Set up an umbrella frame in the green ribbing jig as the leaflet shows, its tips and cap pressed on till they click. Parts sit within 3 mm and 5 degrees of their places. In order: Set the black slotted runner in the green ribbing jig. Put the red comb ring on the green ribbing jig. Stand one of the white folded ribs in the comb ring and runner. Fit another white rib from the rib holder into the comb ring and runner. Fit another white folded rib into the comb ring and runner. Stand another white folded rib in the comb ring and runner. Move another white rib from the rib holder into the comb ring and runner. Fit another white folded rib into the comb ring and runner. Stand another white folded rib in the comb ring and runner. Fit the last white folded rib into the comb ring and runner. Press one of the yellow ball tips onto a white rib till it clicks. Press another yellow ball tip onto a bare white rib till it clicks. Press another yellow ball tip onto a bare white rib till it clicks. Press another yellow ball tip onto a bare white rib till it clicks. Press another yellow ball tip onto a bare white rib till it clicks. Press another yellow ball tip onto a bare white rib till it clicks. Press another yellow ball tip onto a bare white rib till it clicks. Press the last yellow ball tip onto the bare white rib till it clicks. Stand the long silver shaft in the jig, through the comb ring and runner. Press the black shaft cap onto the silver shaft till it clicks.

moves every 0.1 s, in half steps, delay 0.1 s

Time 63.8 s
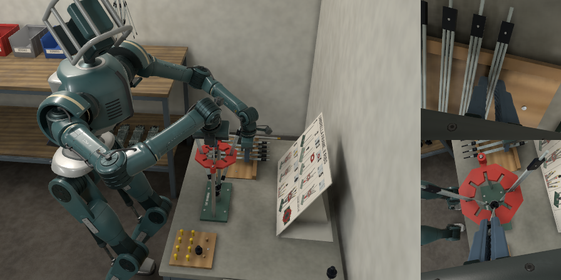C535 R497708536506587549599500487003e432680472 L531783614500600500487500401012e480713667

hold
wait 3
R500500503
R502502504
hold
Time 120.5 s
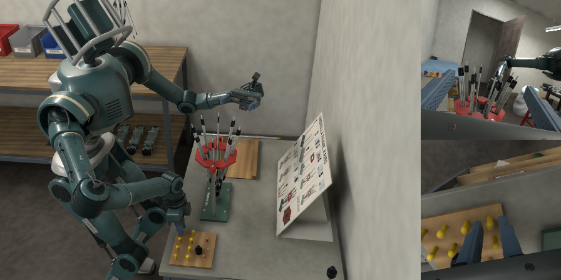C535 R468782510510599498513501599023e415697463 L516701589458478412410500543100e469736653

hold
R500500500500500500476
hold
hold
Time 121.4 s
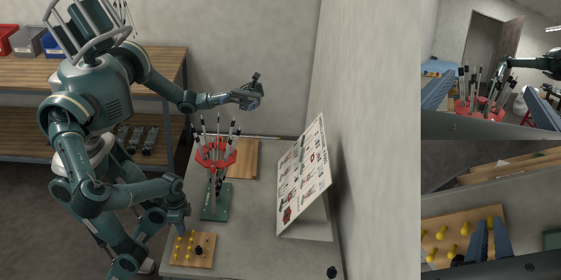C535 R468782510510599498513501599010e415698463 L516701589458478412410500543100e469736653

R509418501503500500500
R515394503507500500500
R518380506507500500500
R521374508507500500500
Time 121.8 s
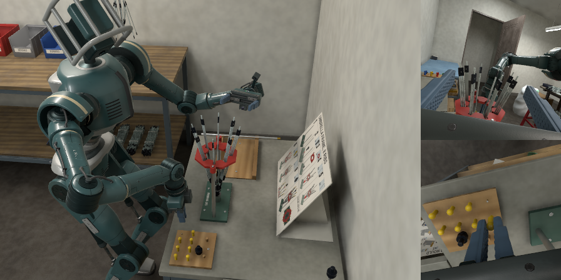C535 R471764510511599501513497599010e413691461 L516701589458478412410500543100e469736653

R523374509507500500500e501446496
R524376508508500499500
R524376508508500499500
R524374508510500500500
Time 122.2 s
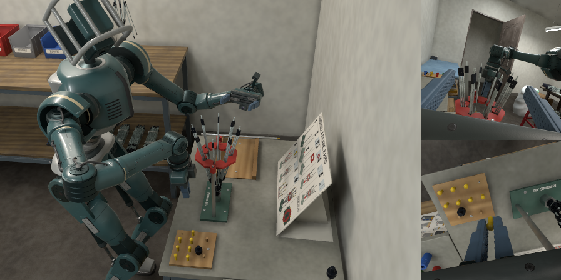C535 R475737512512599507513491599010e413681460 L516701589458478412410500543100e469736653

R525376510509500501500
R528376513508500499500
R534380522508502499500e534452525
R543384533510502500500e543448533
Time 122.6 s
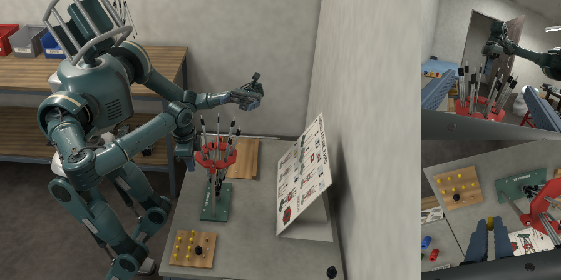C535 R481711515512598514512485598010e415672462 L516701589458478412410500543100e469736653

R556400553510500500500e558452547
R565422564511500498500e565462554
R558460564510500497500
R543494553507500497500
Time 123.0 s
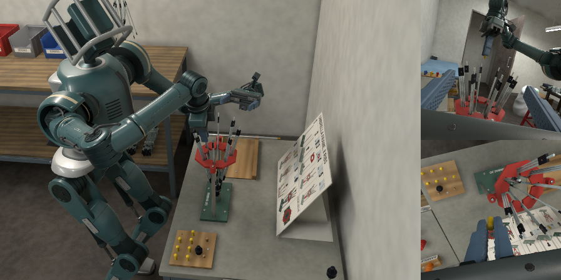C535 R492692526512597521513477596010e427662471 L516701589458478412410500543100e469736653

R524516532
R508520513
R500516503
hold
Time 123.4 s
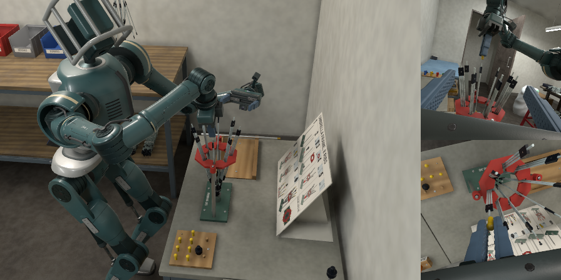C535 R496694532513596523512475596010e433662476 L516701589458478412410500543100e469736653

hold
hold
R500506500
R502512501501500498500
R502516501
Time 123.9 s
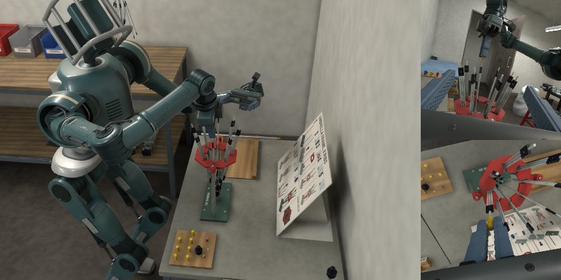C535 R496695532513596523512475596010e433663476 L516701589458478412410500543100e469736653

R500516503
R499514504
R499510504
R499508502
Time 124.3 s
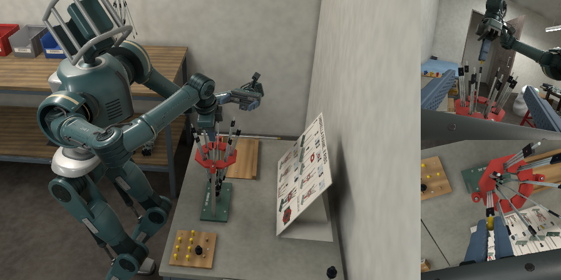C535 R497698532514596524512474596010e433665475 L516701589458478412410500543100e469736653

R499506502
hold
hold
R502514504
R503524507
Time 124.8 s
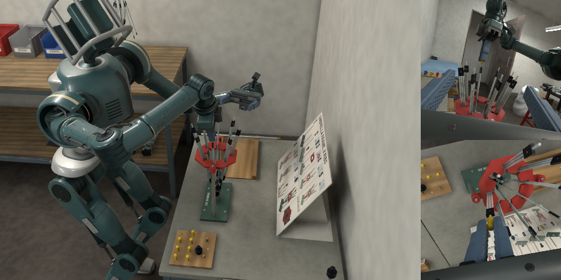C535 R496698533514596524512474596010e432665475 L516701589458478412410500543100e469736653

R501528508
R500532507
R501526506
hold
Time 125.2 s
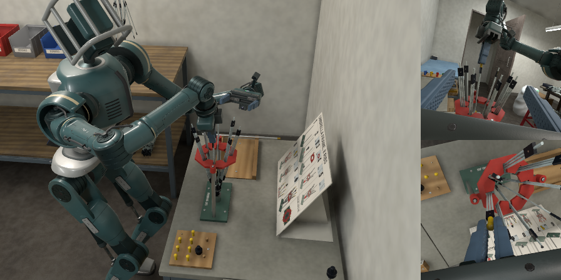C535 R497700533515596524512474596010e433666475 L516701589458478412410500543100e469736653

hold
R500514503
R500504500
R500502500
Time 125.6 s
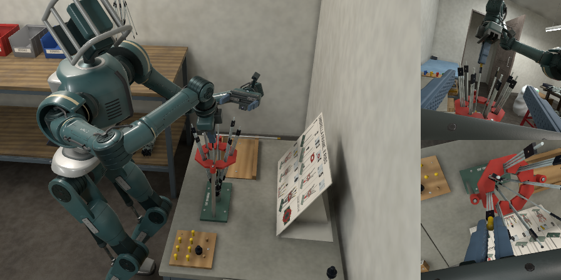C535 R497700533515596524512474596010e433666475 L516701589458478412410500543100e469736653

R500502500502500501510
R499502502502500501509
R500500500
hold
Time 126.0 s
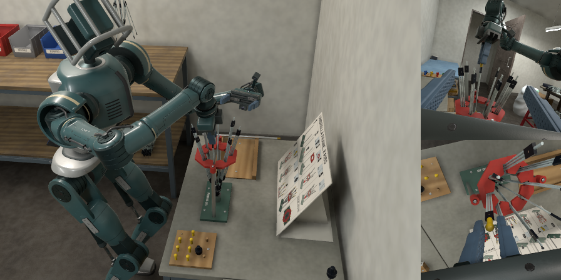C535 R497701533514596525512474596019e433666475 L516701589458478412410500543100e469736653

R498494496500500500505
R488470476497500500500
R472450453494500501500
R452478436492500501500e448488462
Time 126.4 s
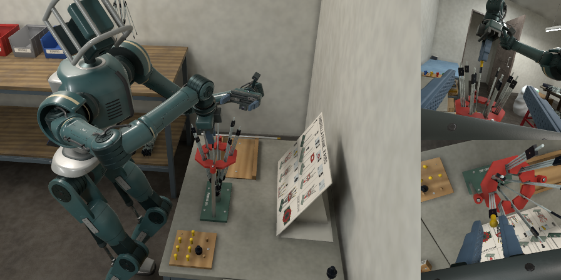C535 R496698532513596524513475596024e432665474 L516701589458478412410500543100e469736653

R440528427490500500500e433510449
R440570432489500502500
R449592444490500503500
R460606459490500503500
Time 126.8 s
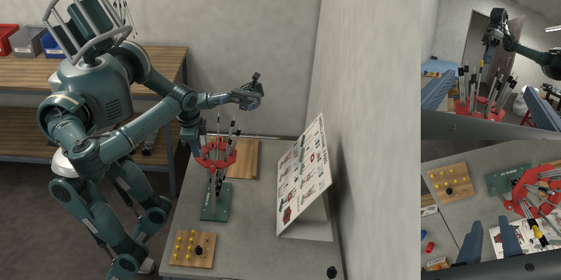C535 R483704516513598516513482598024e420666465 L516701589458478412410500543100e469736653

R468610469492500501500
R473612476492500501500
R476614478492500501500e475534487
R476616478492498501500 Le501500498
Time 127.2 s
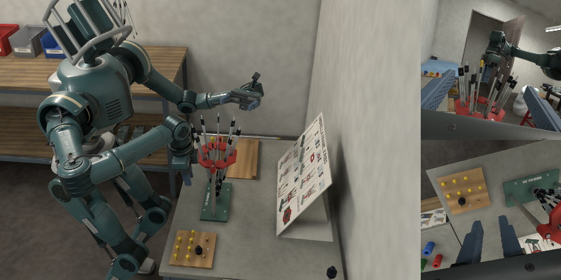C535 R477727510512599510513488598024e412676460 L516701589458478412410500543100e469736653

R478612479492498501500
R477612481493500500500
R477616481493500500500
R478614479493500500500
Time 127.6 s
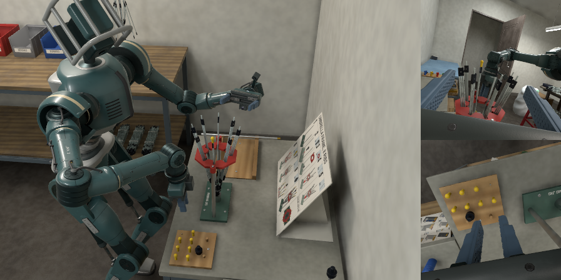C535 R472751505511599504513494599024e408683458 L516701589458478412410500543100e469736653

R478610479492500501500
R483592483
R487568488497500500500
R493536493497500500500
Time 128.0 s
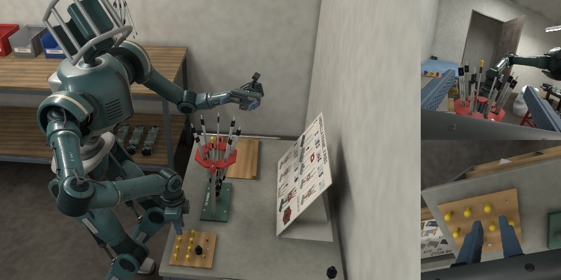C535 R468773501510599500513499599024e407691458 L516701589458478412410500543100e469736653

R497512498
hold
hold
R502514501
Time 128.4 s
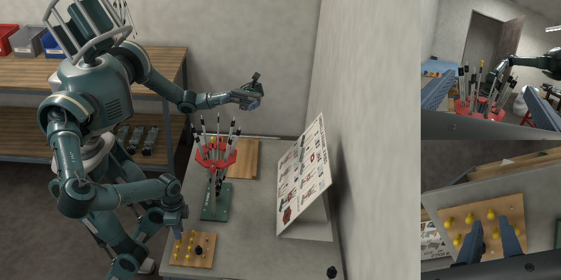C535 R467776501510599499513500599024e408693459 L516701589458478412410500543100e469736653

R502528501
R499534502
R500530500
R499520502
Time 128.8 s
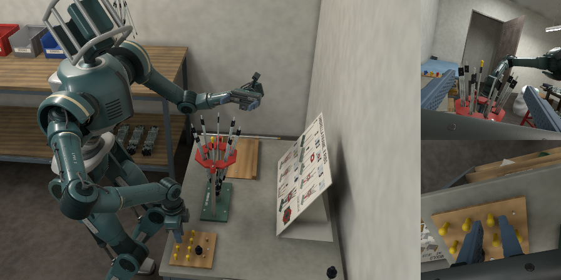C535 R467781501510600499513500599024e409695459 L516701589458478412410500543100e469736653

hold
R500500500
R500500500500500500476
hold
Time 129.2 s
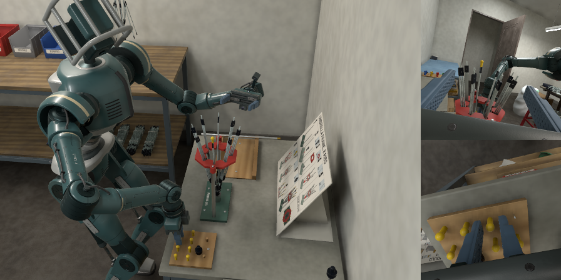C535 R467783501510599499513500599024e409696460 L516701589458478412410500543100e469736653

hold
hold
hold
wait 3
R500480500
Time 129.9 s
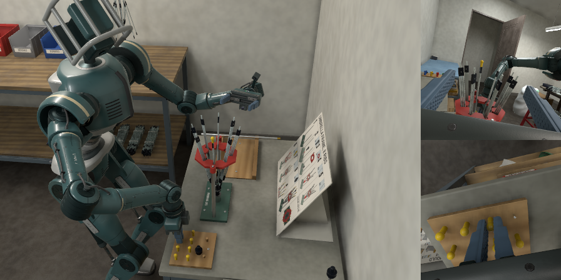C535 R467783501510599499513500599010e409696460 L516701589458478412410500543100e469736653

R502456501
R505424506502500497500
R509402511
R513388517504500495500
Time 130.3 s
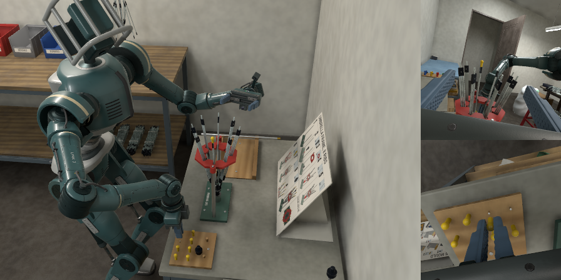C535 R468774502511599499513499599010e407693459 L516701589458478412410500543100e469736653

R516382519505500494500
R516382522505500494500e498456496
R516382522505500496500e506454499
R518382523505500496500e508456503 Le500498500
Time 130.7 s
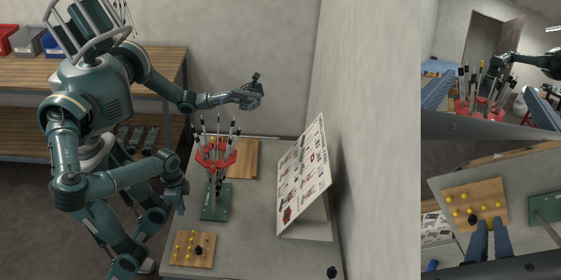C535 R471750505515599502512496599010e406685457 L516701589458478412410500543100e469736653

R519384521505500494500e509458504
R518384523505500494500
R517382525505500494500
R516386529505500494500
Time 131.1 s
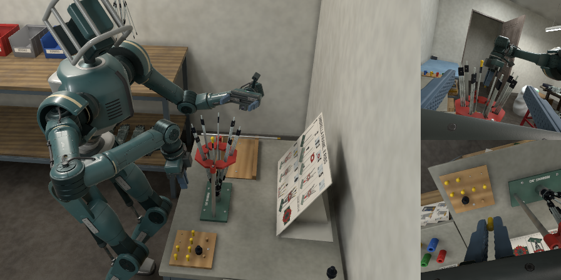C535 R474725510519598506512492599010e408676458 L516701589458478412410500543100e469736653

R518390540505502494500
R519398556506502495500
R517408572507500493500e546448536
R516426588506500492500
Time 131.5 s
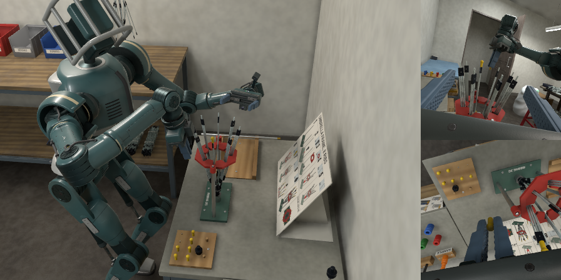C535 R478702519524597510512487598010e414667462 L516701589458478412410500543100e469736653

R514446597506500492500
R514484579505500494500
R512516551
R508530523
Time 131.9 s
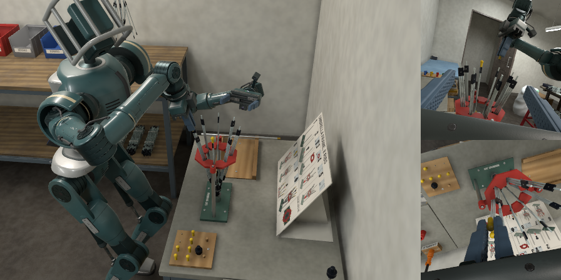C535 R480690535528595513511483598010e424659471 L516701589458478412410500543100e469736653

R506526509503498500500
hold
R501504498
hold
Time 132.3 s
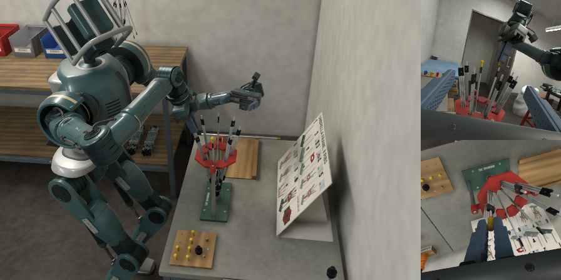C535 R482695540529595515511482598010e427661472 L516701589458478412410500543100e469736653

hold
R499504502
R499508504503500500500
R501512506
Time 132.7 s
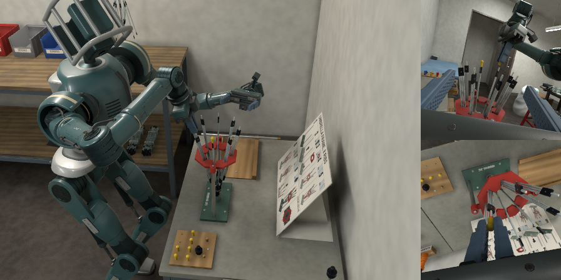C535 R482696540529595515511482598010e427661471 L516701589458478412410500543100e469736653

R502514504
R503514502
R504510501
hold
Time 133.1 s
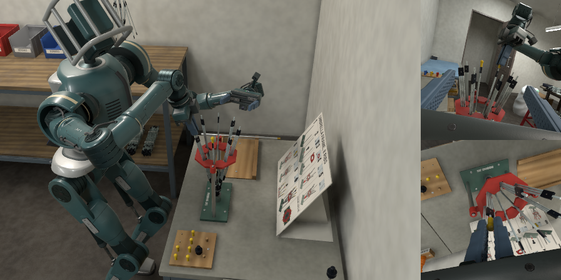C535 R482698541529594516511480597010e427662471 L516701589458478412410500543100e469736653

hold
R500506500
hold
R502508501
R503516502
R505524504
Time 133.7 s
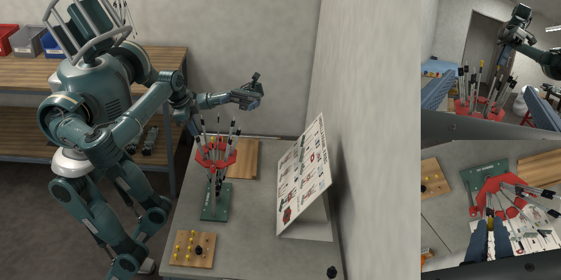C535 R483698541530594516511480597010e427663471 L516701589458478412410500543100e469736653

R505530504
R505534504
R505534504e504508501
Re502500501
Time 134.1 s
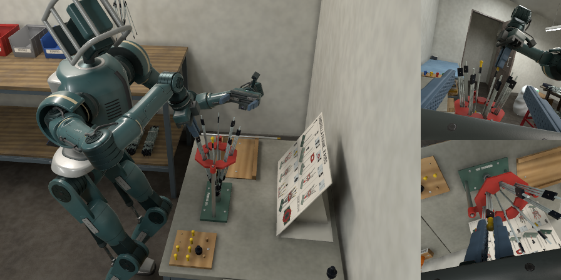C535 R483701541531594516511480597010e428664471 L516700589458478412410500543100e469736653

hold
hold
R501514498
R498504496
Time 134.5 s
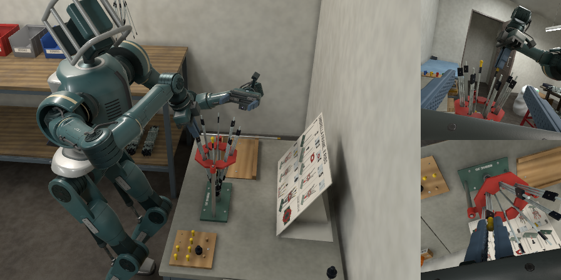C535 R483701542531594516511480597010e427663471 L516701589458478412410500543100e469736653

R500502497
R498502499500500503510
R500502500500500500509
R500502500500500500500
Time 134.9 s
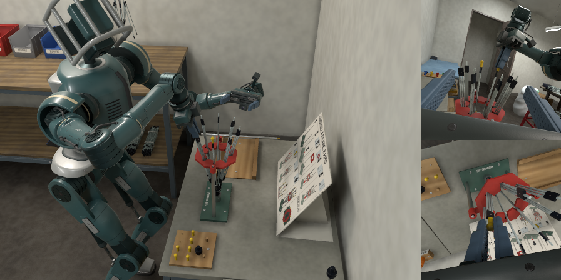C535 R483701541529594516511480597012e427663471 L516701589458478412410500543100e469736653

R500500500
R498494496500500500505
R492468474499500502500
R481448447496500502500
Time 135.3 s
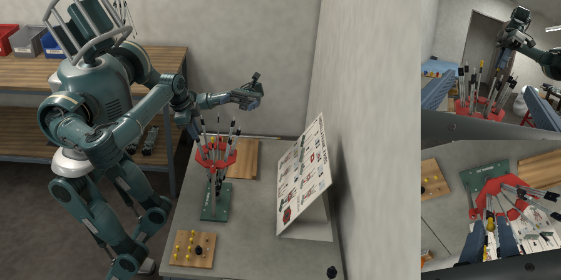C535 R483701541529594516511480597023e427663471 L516701589458478412410500543100e469736653

R479474416493500503500
R481522397493500503500
R484564399492500504500
R482586415492500504500
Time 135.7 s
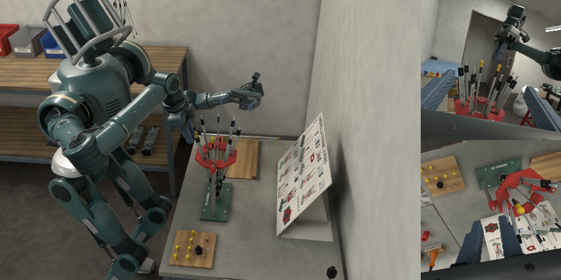C535 R480695528528595513511483598024e417664464 L516701589458478412410500543100e469736653

R481602434492502504500
R481608447493502503500e455542477
R480614456495500504500e458536482
R481616462495500504500
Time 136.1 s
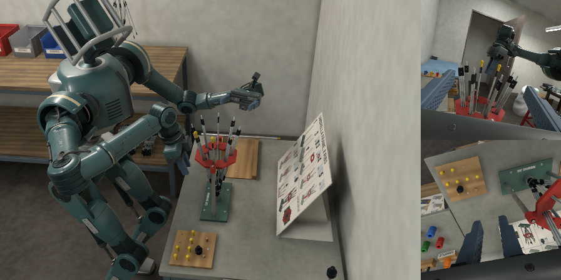C535 R476714512526596508512489599024e406674458 L516701589458478412410500543100e469736653

R483616465493500503500
R482618467493500503500
R480618466493500503500
R481616464
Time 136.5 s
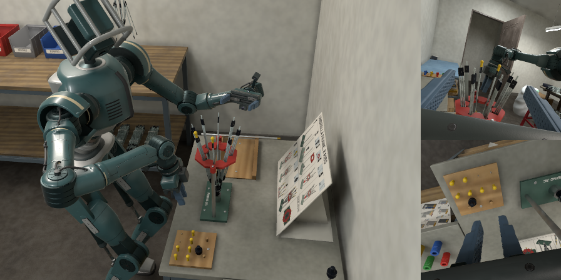C535 R472741503523597503512494599024e400682456 L516701589458478412410500543100e469736653

R483618465496500502500
R482612467493500503500e500526503
R484594474e502524504
R490568480497500500500e502522504
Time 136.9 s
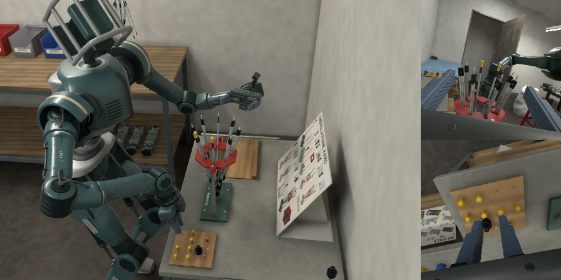C535 R468766495521598499512498599024e398689455 L516701589458478412410500543100e469736653

R494540488e500516503
Re502504501
R500500500
hold
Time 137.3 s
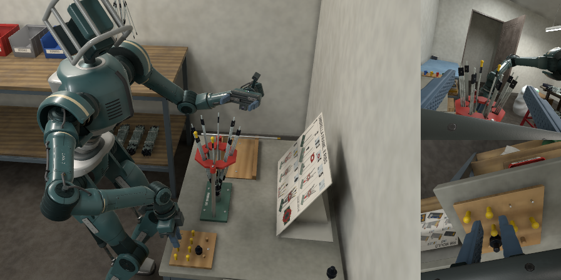C535 R466776492521598498512500599024e398692456 L516701589458478412410500543100e469736653

R500502500
R501512498
R501526498
R500532497
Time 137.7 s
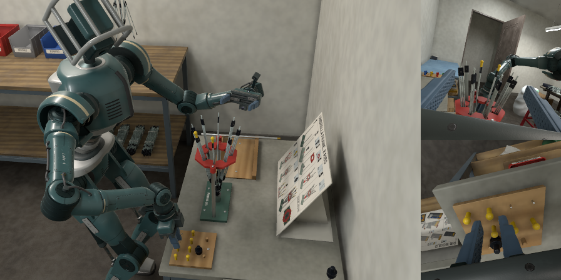C535 R466777492521598498512500599024e398693456 L516701589458478412410500543100e469736653

R501530498
R500520500
R500508500
hold
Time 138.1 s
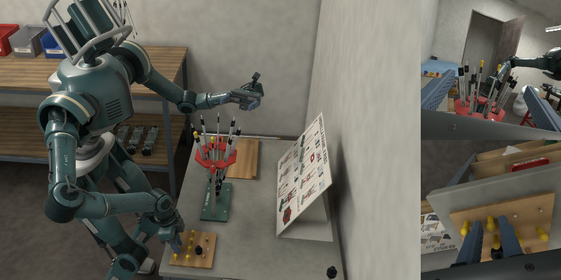C535 R466783492521598498512500599024e399695457 L516701589458478412410500543100e469736653

R500498500499500502476
hold
R500500500
hold
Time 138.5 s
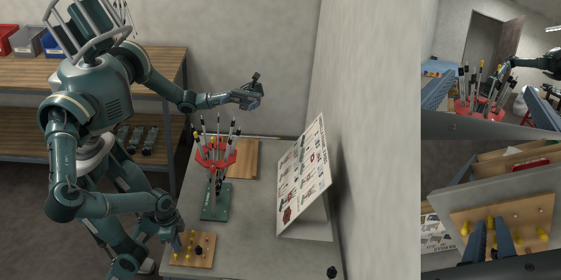C535 R466783492520598497512500599014e400695457 L516701589458478412410500543100e469736653

hold
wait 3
R500480500
R503452502
R512418511502502501500
